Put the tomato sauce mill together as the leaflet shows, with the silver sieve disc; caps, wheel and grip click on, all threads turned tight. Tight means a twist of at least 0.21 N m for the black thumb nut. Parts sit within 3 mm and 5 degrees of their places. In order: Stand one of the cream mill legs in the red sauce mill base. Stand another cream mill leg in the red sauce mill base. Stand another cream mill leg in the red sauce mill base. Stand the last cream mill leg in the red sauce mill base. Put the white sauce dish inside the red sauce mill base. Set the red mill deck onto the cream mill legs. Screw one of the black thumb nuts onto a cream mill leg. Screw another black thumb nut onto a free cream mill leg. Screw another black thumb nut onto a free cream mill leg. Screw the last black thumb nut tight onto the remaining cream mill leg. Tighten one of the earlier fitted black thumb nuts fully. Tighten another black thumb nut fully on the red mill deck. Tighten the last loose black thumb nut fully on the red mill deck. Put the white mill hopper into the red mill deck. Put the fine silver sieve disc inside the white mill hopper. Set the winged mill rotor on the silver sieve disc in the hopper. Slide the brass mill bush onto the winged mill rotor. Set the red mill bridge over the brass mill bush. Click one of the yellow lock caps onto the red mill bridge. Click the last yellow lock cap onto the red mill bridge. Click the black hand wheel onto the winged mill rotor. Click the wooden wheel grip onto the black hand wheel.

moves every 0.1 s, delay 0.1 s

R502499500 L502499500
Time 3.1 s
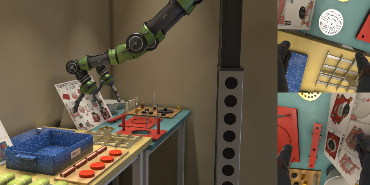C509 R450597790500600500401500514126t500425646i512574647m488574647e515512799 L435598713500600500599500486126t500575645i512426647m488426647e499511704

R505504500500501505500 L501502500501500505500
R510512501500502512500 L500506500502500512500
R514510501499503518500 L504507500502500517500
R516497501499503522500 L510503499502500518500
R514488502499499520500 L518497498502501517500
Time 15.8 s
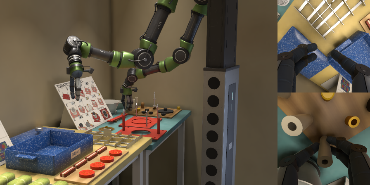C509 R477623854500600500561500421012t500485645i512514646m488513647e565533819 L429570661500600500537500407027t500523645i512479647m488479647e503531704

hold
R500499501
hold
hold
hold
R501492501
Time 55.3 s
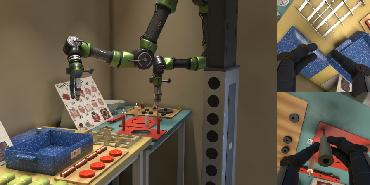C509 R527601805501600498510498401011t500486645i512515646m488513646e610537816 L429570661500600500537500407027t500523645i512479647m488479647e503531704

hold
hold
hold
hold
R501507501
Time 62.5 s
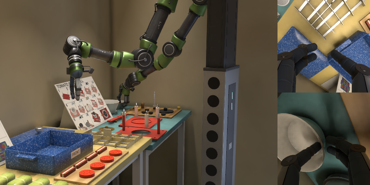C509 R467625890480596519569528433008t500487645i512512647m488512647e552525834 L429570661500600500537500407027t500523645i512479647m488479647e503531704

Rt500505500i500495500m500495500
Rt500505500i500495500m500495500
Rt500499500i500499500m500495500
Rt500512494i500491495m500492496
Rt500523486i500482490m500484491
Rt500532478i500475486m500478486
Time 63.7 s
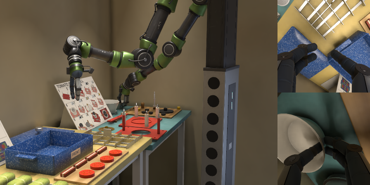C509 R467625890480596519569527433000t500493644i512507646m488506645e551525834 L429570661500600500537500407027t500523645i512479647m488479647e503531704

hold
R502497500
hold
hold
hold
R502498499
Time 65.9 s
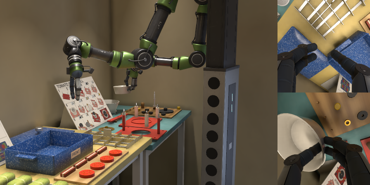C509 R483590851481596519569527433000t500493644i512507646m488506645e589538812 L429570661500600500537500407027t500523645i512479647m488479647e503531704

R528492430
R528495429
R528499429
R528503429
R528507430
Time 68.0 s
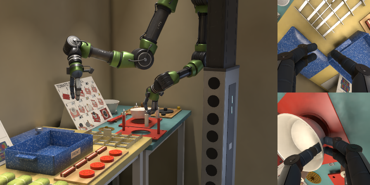C509 R513614776481596519569527433000t500493644i512507646m488506645e595539811 L429570661500600500537500407027t500523645i512479647m488479647e503531704

hold
R500500501
hold
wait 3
R502506500503500503500
R502513500505500505500
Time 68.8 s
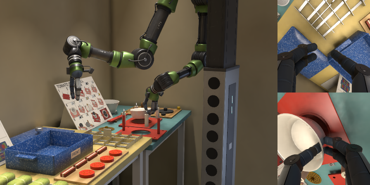C509 R512615777481596519569527433000t500493644i512507646m488506645e595539811 L429570661500600500537500407027t500523645i512479647m488479647e503531704

R503518500506500506500
R502518500506500505500
R502515500504500504500
R501512500
hold
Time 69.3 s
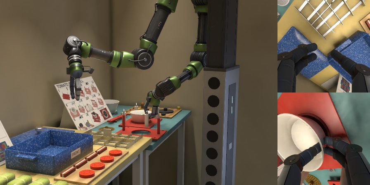C509 R512621777475593526567536435000t500493644i512507646m488506645e592539808 L429570661500600500537500407027t500523645i512479647m488479647e503531704

hold
hold
R502500500
hold
hold
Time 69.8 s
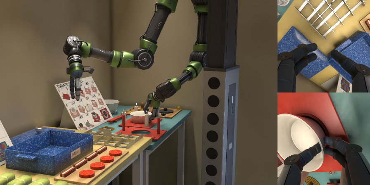C509 R513623777474593526567536435000t500493644i512507646m488506645e592539807 L429570661500600500537500407027t500523645i512479647m488479647e503531704

R501500500500500500500t500515492i500487494m500489495
Rt500501500i500499500m500499500
Rt500499500i500502500m500502500
Rt500498500i500503500m500503500
Rt500497499i500504500m500504500
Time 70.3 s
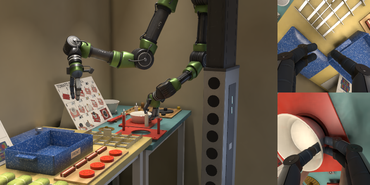C509 R513623777474593526567536435001t500490645i512508646m488507645e592538807 L429570661500600500537500407027t500523645i512479647m488479647e503531704

Rt500493499i500509500m500509500
Rt500489500i500510501m500510501
Rt500491501m500509501
Rt500495501
hold
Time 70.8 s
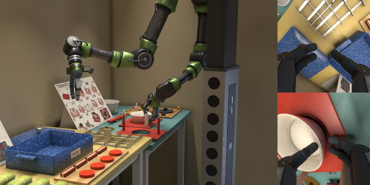C509 R513623777474593526567536435023t500479645i512519647m488519646e592539807 L429570661500600500537500407027t500523645i512479647m488479647e503531704

hold
Ri500501500
R502496500m500501500
R504491498
R506484496
R508477494
R508474493
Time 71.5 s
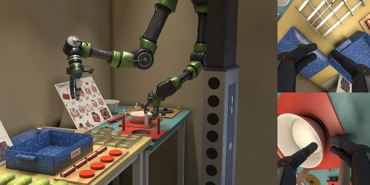C509 R513620776474593526567536435024t500479645i512520647m488520646e592539808 L429570661500600500537500407027t500523645i512479647m488479647e503531704

R508475494
R512480489t500491500i500509500m500509500
R519486482t500483500i500517500m500517500
R527491471t500476500i500524500m500524500
R532495460t500473500i500528500m500527500
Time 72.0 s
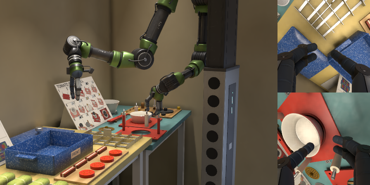C509 R518611771474593526567536435045t500468646i512530647m488530647e594539810 L429570661500600500537500407027t500523645i512479647m488479647e503531704

R532497454499498499500t500474500i500527500m500526500
R527498454498494498500
R521500459497488496500
R514500465496483495500i500503499
R508500471495480493500
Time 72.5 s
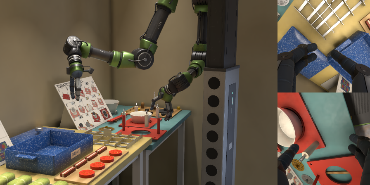C509 R529611753474594521574533442103t500439646i512560647m488559647e592538805 L429570661500600500537500407027t500523645i512479647m488479647e503531704

R505500475495478493500m500501500
R502500478495477492500
R501501479496477492500
R499501479496477492500
R498501480497477492500
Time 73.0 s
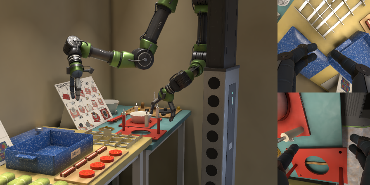C509 R530611744480597510590522463104t500439646i512560646m488560647e593539807 L429570661500600500537500407027t500523645i512479647m488479647e503531704

R497501480497477492500
R496502481498478492500
R495502480498478492500
R494503480499478492500
R493503479499477492500
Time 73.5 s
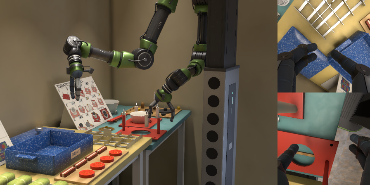C509 R528612735491600502600509496104t500439646i512560646m488560647e592538806 L429570661500600500537500407027t500523645i512479647m488479647e503531704

R492504478500477491500
R492506478500478492500
R492509479500481493500
R493509484500486495500
R496506490
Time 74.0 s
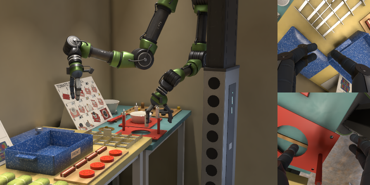C509 R525615727501600501597499523104t500439646i512560646m488560647e589538801 L429570661500600500537500407027t500523645i512479647m488479647e503531704

hold
R501500499
hold
hold
R503507501500499500500
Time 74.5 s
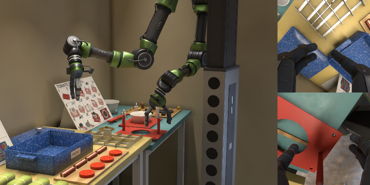C509 R525616725503600501596497527104t500439646i512560646m488560647e587537798 L429570661500600500537500407027t500523645i512479647m488479647e503531704

R503516501
R503524501
R503528501t500504500i500495500m500496500
R502526501499500500500
R502522501t500504500i500495500m500495500
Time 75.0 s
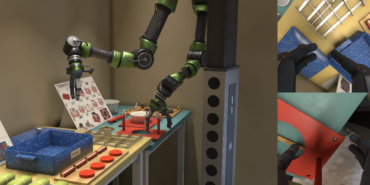C509 R525625725503600501596497528099t500441646i512557646m488557647e585537796 L429570661500600500537500407027t500523645i512479647m488479647e503531704

R501514501t500501500i500499500m500499500
Rt500507501i500494501m500495501
R501502500500500500500t500502500i500499500m500498500
Rt500506500i500495500m500495500
Rt500501499m500499499
Rt500503500i500495500m500496500
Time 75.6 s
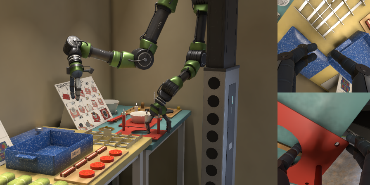C509 R525628725503600501596497528085t500448646i512550646m488551647e585537795 L429570661500600500537500407027t500523645i512479647m488479647e503531704

Rt500504500i500499500m500495500
Rt500505500
Rm500495500
Rt500507500i500493500m500494500
Rt500521498i500481499m500483499
Rt500534494i500471497m500473497
Rt500536493i500471497m500471497
Rt500538491i500469495m500468495
Rt500537492i500469496
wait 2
R501488501
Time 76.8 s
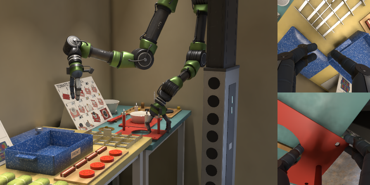C509 R525628725503600501596496528077t500453645i512548646m488548647e584537795 L429570661500600500537500407027t500523645i512479647m488479647e503531704

R501476501
R500462502
R498453505
R492449515
R486451525
